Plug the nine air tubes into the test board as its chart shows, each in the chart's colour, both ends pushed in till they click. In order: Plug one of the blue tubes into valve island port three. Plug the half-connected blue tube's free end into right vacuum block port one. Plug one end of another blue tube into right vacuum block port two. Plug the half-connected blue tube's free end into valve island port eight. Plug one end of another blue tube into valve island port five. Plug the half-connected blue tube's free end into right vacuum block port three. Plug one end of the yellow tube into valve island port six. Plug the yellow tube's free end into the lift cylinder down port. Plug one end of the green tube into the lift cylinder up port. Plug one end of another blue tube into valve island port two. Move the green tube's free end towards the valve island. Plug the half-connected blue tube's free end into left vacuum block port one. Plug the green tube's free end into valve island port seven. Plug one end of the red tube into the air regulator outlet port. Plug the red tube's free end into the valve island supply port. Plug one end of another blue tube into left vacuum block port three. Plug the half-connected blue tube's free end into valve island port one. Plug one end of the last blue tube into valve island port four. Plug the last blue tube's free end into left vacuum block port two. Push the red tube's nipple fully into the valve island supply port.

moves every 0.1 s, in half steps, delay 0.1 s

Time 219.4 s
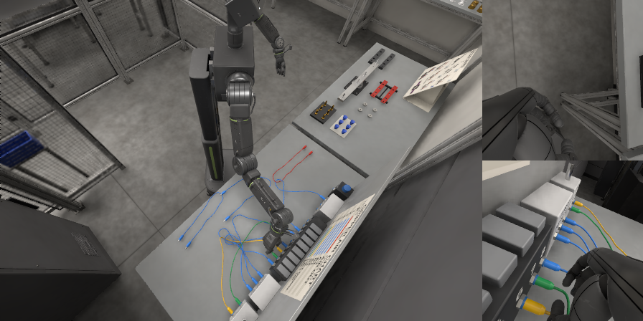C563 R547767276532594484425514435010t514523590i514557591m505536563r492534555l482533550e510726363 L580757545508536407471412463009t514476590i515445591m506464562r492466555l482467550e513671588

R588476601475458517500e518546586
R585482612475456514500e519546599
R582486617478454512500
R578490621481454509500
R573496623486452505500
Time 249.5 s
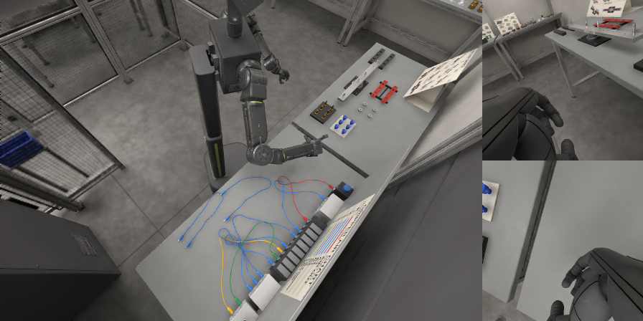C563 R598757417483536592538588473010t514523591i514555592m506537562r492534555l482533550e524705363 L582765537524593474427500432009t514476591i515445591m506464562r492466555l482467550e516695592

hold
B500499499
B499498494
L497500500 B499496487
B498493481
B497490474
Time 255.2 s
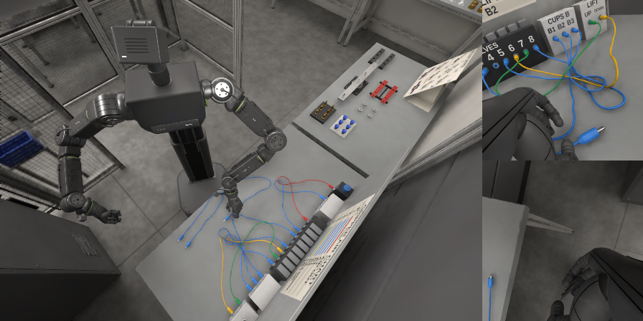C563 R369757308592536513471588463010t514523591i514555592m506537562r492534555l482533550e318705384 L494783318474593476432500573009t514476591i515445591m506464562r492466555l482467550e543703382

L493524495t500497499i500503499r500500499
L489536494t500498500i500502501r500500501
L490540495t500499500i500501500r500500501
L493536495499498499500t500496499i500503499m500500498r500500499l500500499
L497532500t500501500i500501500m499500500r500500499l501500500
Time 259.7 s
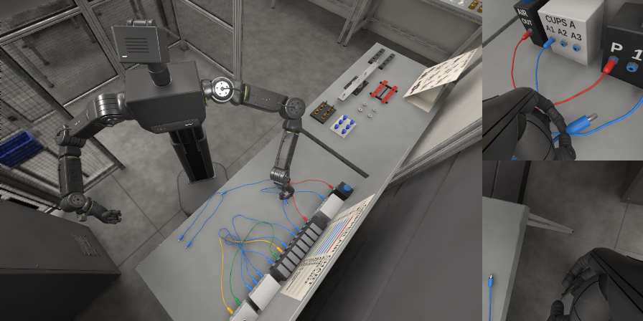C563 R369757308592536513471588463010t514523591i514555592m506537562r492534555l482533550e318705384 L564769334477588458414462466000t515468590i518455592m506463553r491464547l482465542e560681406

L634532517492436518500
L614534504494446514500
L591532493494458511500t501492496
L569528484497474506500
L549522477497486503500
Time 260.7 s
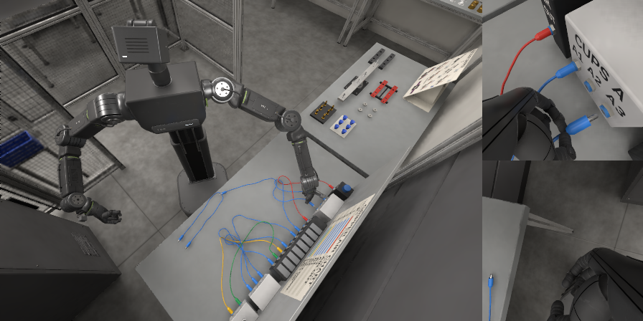C563 R369757308592536513471588463010t514523591i514555592m506537562r492534555l482533550e318705384 L595778332487583446442449436000t515468590i517455592m506463553r491464547l482465542e555688396

Lm500500501r500500501l500501501
hold
Li501504498
L497498500m500500501
Ll501500501
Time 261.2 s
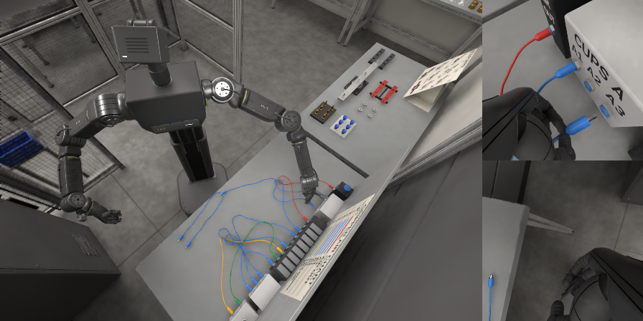C563 R369757308592536513471588463010t514523591i514555592m506537562r492534555l482533550e318705384 L595778332487583446441450437000t514468590i516455592m506462554r491464548l482466543e555689396

Lr500500501
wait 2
L501498501
L504498499501498501500
L507498496
L509498492
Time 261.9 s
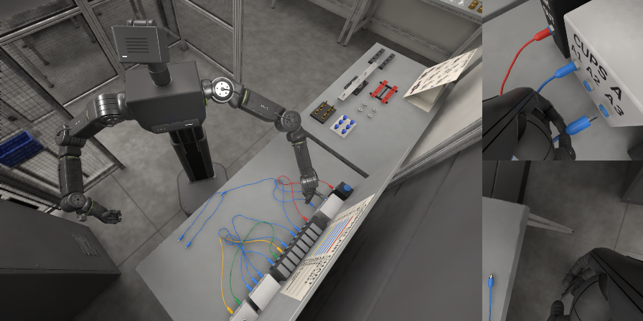C563 R369757308592536513471588463010t514523591i514555592m506537562r492534555l482533550e318705384 L595778331487583446441450436000t515468590i516455592m506462554r492464549l482466544e555689395

L510498491
L512500489
L515498487
L516498485
L518498481t501495498r500500499
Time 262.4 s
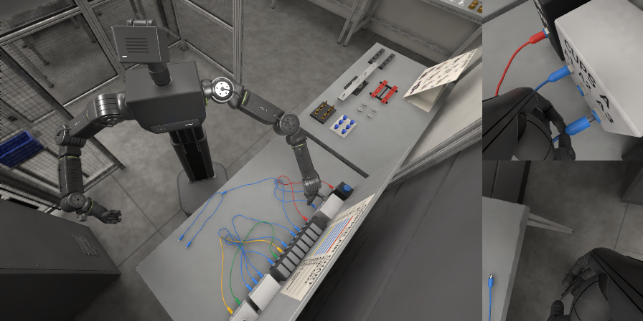C563 R369757308592536513471588463010t514523591i514555592m506537562r492534555l482533550e318705384 L597778329487584447442450436000t514468590i516455592m506462554r492464549l482466544e554690392

L518500481t501494497i501506497m500500499l500500499
L515500484t503493497i501507496
L512500486500500500500i501508495r500500499l500499499
Lt505492496i502509494m500500499
Li502510494r500499499
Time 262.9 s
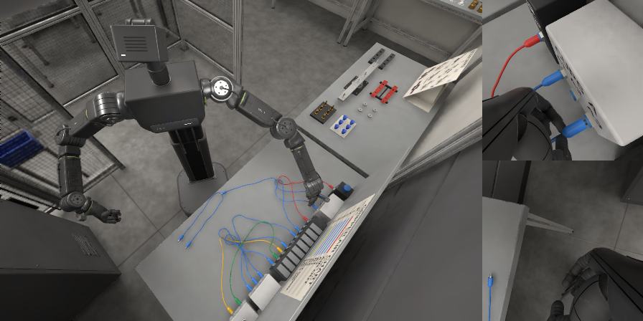C563 R368757308592536513471588463010t514523591i514555592m506537562r492534555l482533550e318705384 L599777327487584447442450436000t510468590i515454592m506462553r492464548l482465543e551692387

hold
hold
L503498497t505493497i501508495m500500501
L500498500t505499499i500502497m500501504r500500501l500500502
L496496504t504506501i499494499m500501507r500501504l501503504
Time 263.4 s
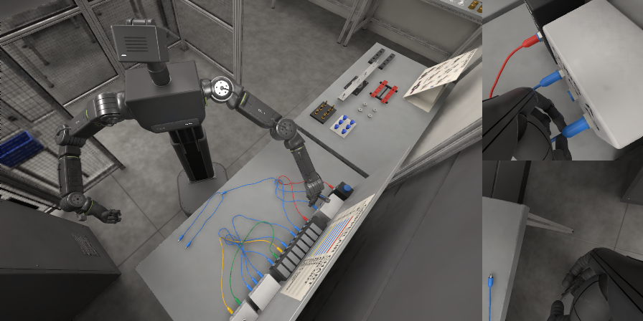C563 R368757308592536513471588463010t514523591i514555592m506537562r492534555l482533550e318705384 L599778327487584447442450435000t510468590i517454592m506462553r492463547l482465543e551693387

L494494508t504509502i499491500m499499506r500502505l500502504
L492486518t503509502i498491500m499500505l500501505
L489476526500504500500t501505500m500500503l500500503
L484462536501510499500t500501499i499499500m500501502r500500502
L477452540502518496500l500500501
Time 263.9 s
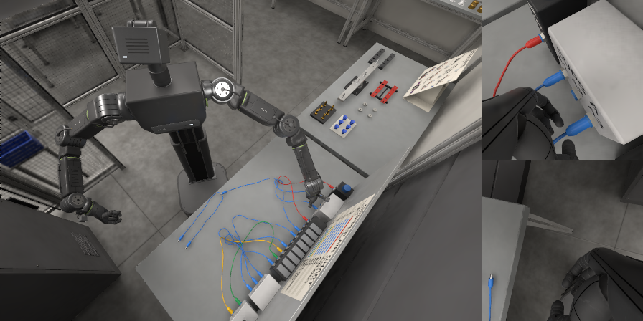C563 R369757308592536513471588463010t514523591i514555592m506537562r492534555l482533550e318705384 L598776328487584447442450436011t515477591i515444592m505463561r492465552l482467549e554690392

L462446545503532494500r500500502
L447444548505544490500
L425448554505558487500
L408454562505568485500r500501501
L393466567505574485500
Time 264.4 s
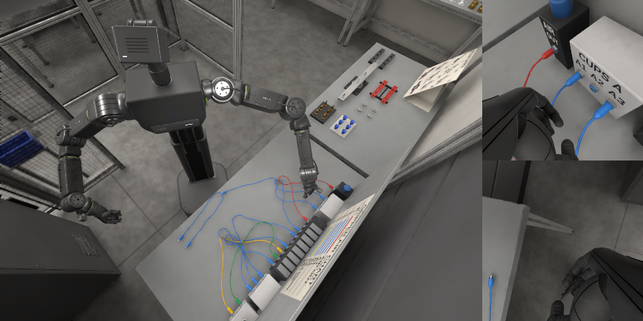C563 R369757308592536513471588463010t514523591i514555592m506537562r492534555l482533550e318705384 L590766338481586453426456450010t515477590i514444592m505464562r492465555l482467550e560679408

L388476569504576483500
L383488568501578483500
L383500568499578484500
L388512564498576486500
L398522557496568487500
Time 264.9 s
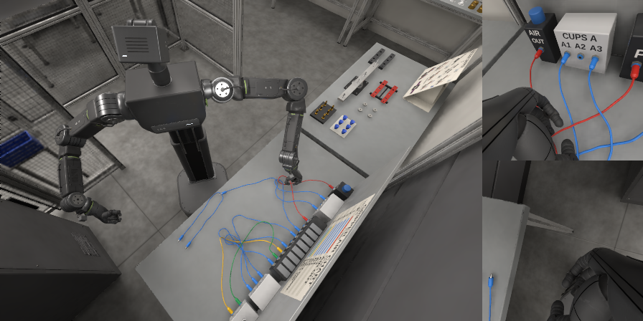C563 R369757308592536513471588463010t514523591i514555592m506537562r492534555l482533550e318705384 L568762351472590468405468494010t515477590i514444592m505464562r492466556l482467550e561669424

L429518540496548493500
L459512523497526497500
L485504511
hold
hold
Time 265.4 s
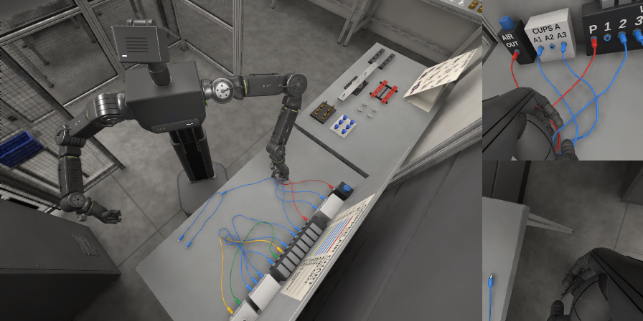C563 R369757308592536513471588463010t514523591i514555592m506537562r492534555l482533550e318705384 L555765359468592476406474524010t515477590i514444592m505464562r492466556l482467550e560667428

hold
B502498502
B508491507
B517481514
B526472520
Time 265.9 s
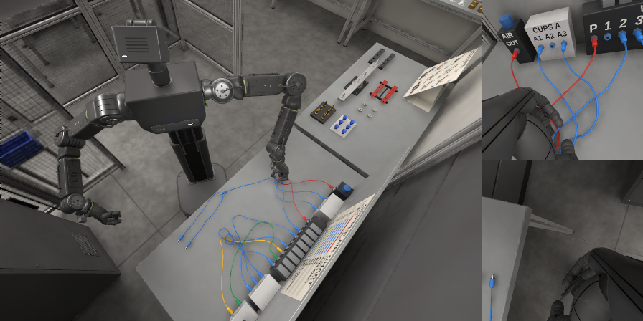C563 R369756306592536514471588462010t514523591i514555592m506537562r492534555l482533550e317705381 L554765359468591475406473523010t515477590i514444592m505464562r492466556l482467550e559667427

B534465526
B540460530
B543456533
B543455534
B542457533
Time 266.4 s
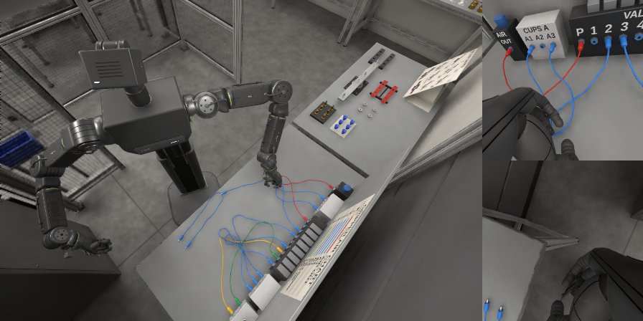C563 R366757273590536524476588460010t514523591i514555592m506537562r492534555l482533550e308705348 L544765347471592472404474513010t515477590i514444592m505464562r492466556l482467550e544667417

B539461531
B533466526
B526473520
B517482514
B508491507
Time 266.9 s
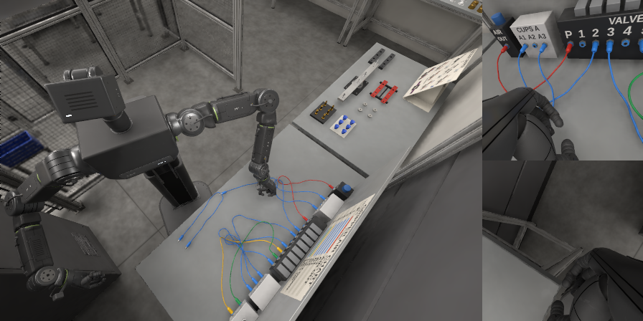C563 R367757245587536533480588458010t514523591i514555592m506537562r492534555l482533550e301705311 L537765336474592470404474503010t515477590i514444592m505464562r492466556l482467550e529667406

hold
hold
hold
hold
hold
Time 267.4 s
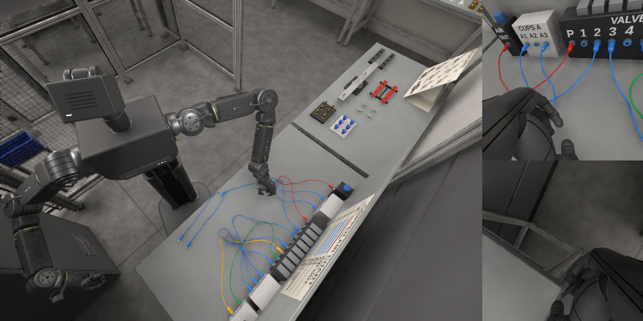C563 R368757245587536533480588457010t514523591i514555592m506537562r492534555l482533550e301705307 L537765337474591469404474503010t515477590i514444592m505464562r492466556l482467550e527666404

hold
hold
hold
L468478518497520494500
L436460531496540490500
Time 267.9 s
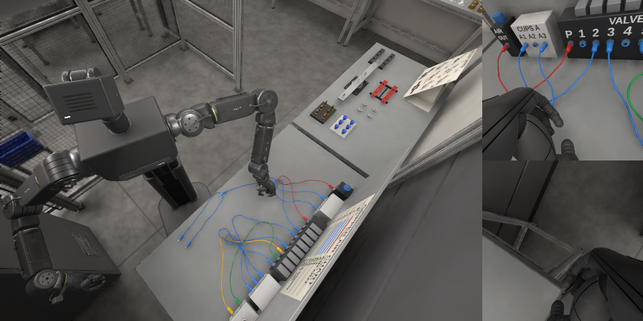C563 R367757245587536533480588457010t514523591i514555592m506537562r492534555l482533550e301705307 L537765336474592469404474503010t515477590i514444592m505464562r492466556l482467550e527667404

L405458541494558487500
L387470543494564487500
L382490542492564488500
L383508538492562488500
L388528534491560490500
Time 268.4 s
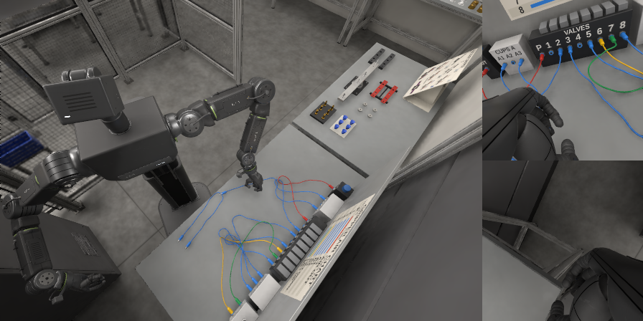C563 R367757245587536533480588457010t514523591i514555592m506537562r492534555l482533550e301705307 L518759344472593476410484541010t515477590i514444592m505464562r492466556l482467550e524659411

L391544531489560491500
L397564529488562492500
L404580528486566494500
L420594521485566492500
L435600518486562494500
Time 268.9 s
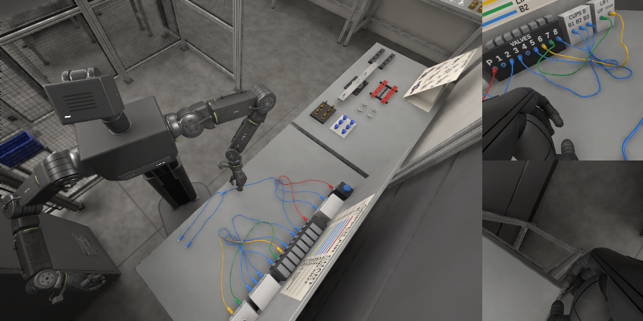C563 R367757245587536533480588457010t514523591i514555592m506537562r492534555l482533550e301705307 L497771350470594481436494576010t515477590i514444592m505464562r492466556l482467550e526667407

L460574512490544495500
L478542509
L493514504497510500500
hold
L499500501
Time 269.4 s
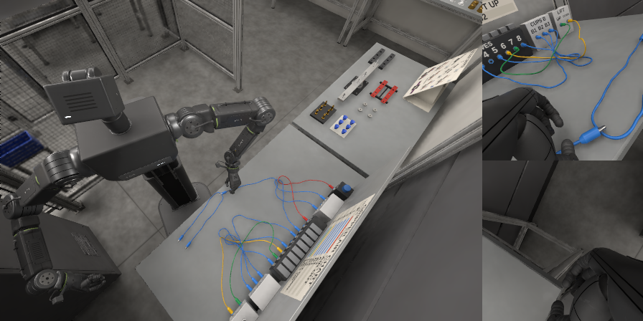C563 R367757245587536533480588457010t514523591i514555592m506537562r492534555l482533550e301705307 L490783352468593484456500590010t515477590i514444592m505464562r492466556l482467550e527679401

hold
hold
L493516498501498499500i500501500
L487532495t500497499i501504499m500500499r500500499
L485540492501496499500t500498500i500502500m500500501r500499500
L489540494t500498500i500502499m500500501r500499500
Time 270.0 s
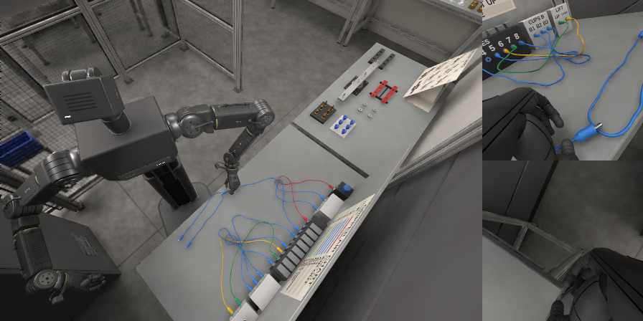C563 R367757245587536533480588457010t514523591i514555592m506537562r492534555l482533550e301705307 L489786351468593484455500589008t515475590i515446591m505464562r492466555l482467550e527682400

L492534497t500496499i500504498m500500499r500500499l501500499
L494530500t500501500i500501500m500499500r500501500l501500500
L499520501t500499499i500503499m500500499
Lt500501501i500499501m500500501r500500501
Lt500499500i500502500
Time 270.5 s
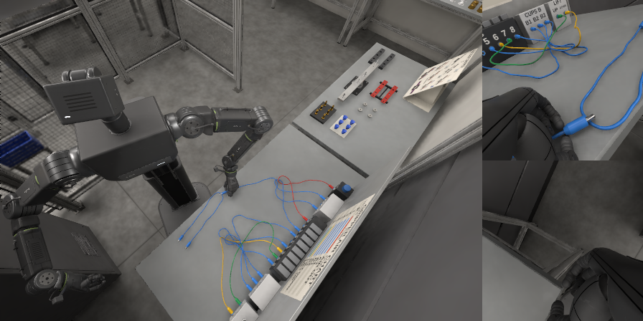C563 R367757245587536533480588457010t514523591i514555592m506537562r492534555l482533550e301705307 L487792351468593484454500589005t515474589i515449590m505464561r492467555l482467550e526688396

Lt500496499i501504499m500500498r500500498l500500498
Lt500493498i501507497
Lt500493498m500500497r500500497
L503496503t500495499i501505499m500500497r500500498l500500498
L510484508t500496499r500500498
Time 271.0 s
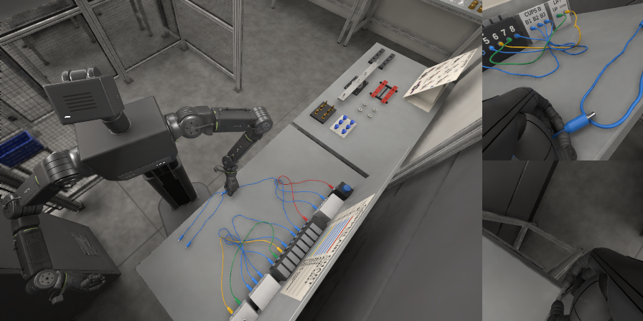C563 R367757245587536533480588457010t514523591i514555592m506537562r492534555l482533550e301705307 L488792351469594484454500589000t515468587i516454588m505464559r492466553l482467548e526689396

L522474512t500497500m500500497r500500498l501500498
L534468520t500498500i500502500r500500498l501499498
L537460520t500499500m500500498r500500498
L534448520t500498500i500502500m500499498r500499498l500500498
L523432514m500499499l499500499
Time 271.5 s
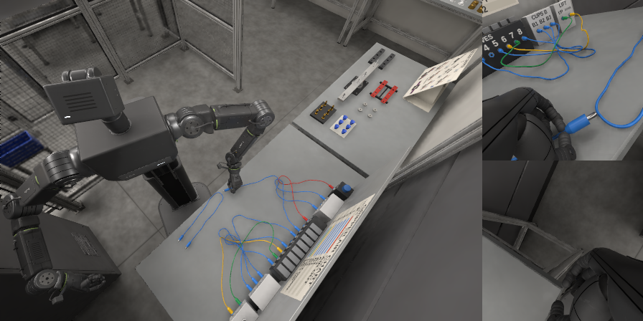C563 R367757245587536533480588457010t514523591i514555592m506537562r492534555l482533550e301705307 L493786353469594484454500589000t515468589i516455590m505464555r492467550l483466545e526682400

L512418508
L504424504t500496499i500503499r499499499l500499500
L501450501t500495498i500504498m500500499l500499499
L499476501i501505497
Li501505498m500499499r500499499
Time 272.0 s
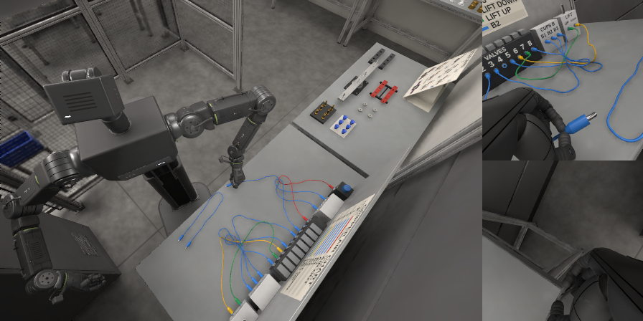C563 R367757245587536533480588457010t514523591i514555592m506537562r492534555l482533550e301705307 L495773355469594484454500589000t515467590i516455591m505463554r491465548l482465544e526669407

Lt500497499i500503499
Lm500500501
L503496500500496500500r500500501l501500501
L520480490503480500500
L543464480503460500500
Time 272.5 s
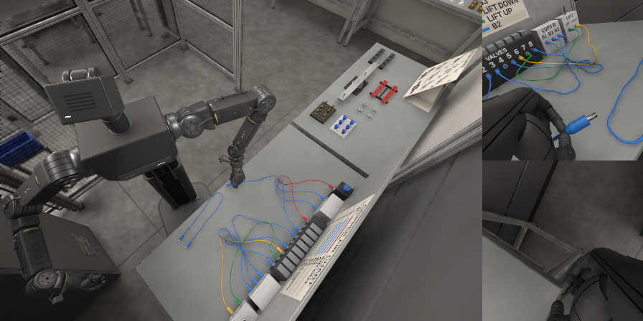C563 R367757245587536533480588457010t514523591i514555592m506537562r492534555l482533550e301705307 L496772355469594484453500588000t515468590i516455591m505463554r492464548l482465544e526668407

L567458469504442499500i501504498
L584464462504432499500
L596474457506428497500t501496498
L600484453504426499500t501495497i501505497r500500499l500500499
L603494450506426500500t501494497i501506497m500500499
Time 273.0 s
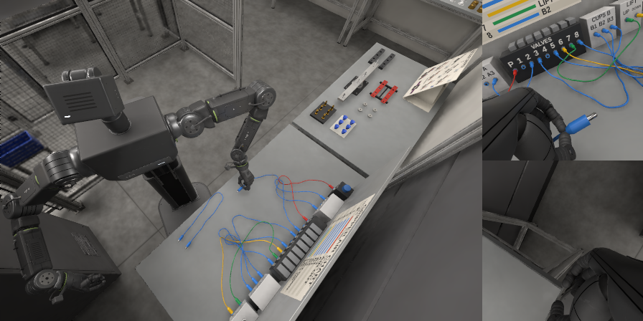C563 R367757245587536533480588457010t514523591i514555592m506537562r492534555l482533550e301705307 L511766347478594475421498561000t515468590i516455591m505463554r492464549l482465544e525663409

L605500449506424500500t501493496i501507496
L606504447506424500500t501492496r500499499
L605506446507424502500i502508496
L605508446507424502500
L603512444507424502500e519550432
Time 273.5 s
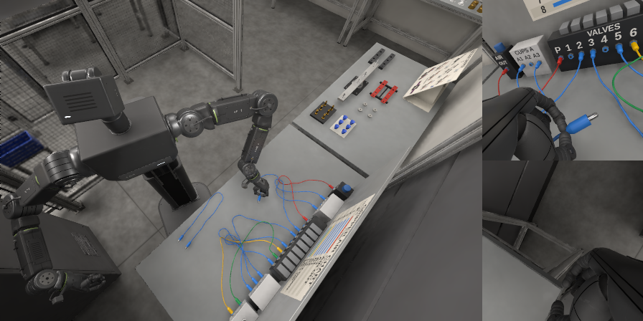C563 R367757245587536533480588457010t514523591i514555592m506537562r492534555l482533550e301705307 L533766336491595471401495513000t516468590i520455592m505463553r492464547l482465543e527669403

L603516444506422503500i496506496
L605518443504422502500t499491495
L603520441506424503500
L601522441504424502500i499508495
L592526444503430503500
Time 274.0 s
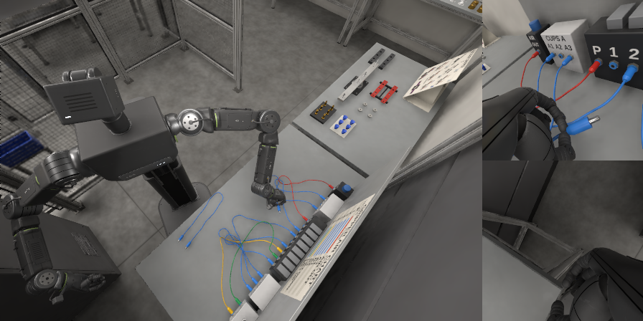C563 R367757244587536533480588457010t514523591i514555592m506537562r492534555l482533550e301705307 L555770325504596473409492460000t515467590i518455592m505463553r492464547l482465543e531679388

L582528447503436503500m500499499
L569528454501448501500
L556526460501460501500
L544522465500474500500
L535518471
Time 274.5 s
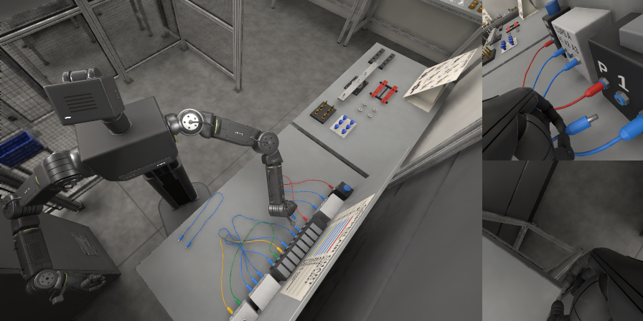C563 R367757244587536533480588457010t514523591i514555592m506537562r492534555l482533550e301705307 L571776315510597478431491428000t514467590i516455592m505462552r492464547l482465543e529690369

L524512479
hold
hold
Lt502494497i501506497
Lt502496498i501504498
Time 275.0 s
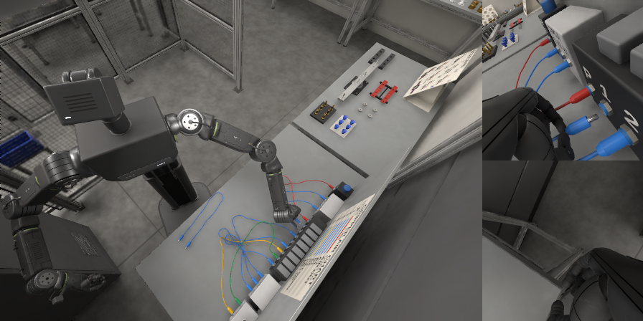C563 R367757244587536533480588457010t514523591i514555592m506537562r492534555l482533550e301705308 L574778311511597478434491426000t514467590i516455592m505462552r492464547l482465543e527693361

Lm500501501
Lm500501502r500501501l500500501
L499498501500498500500t501496498
L500498500503494506500
L503496497502490511500
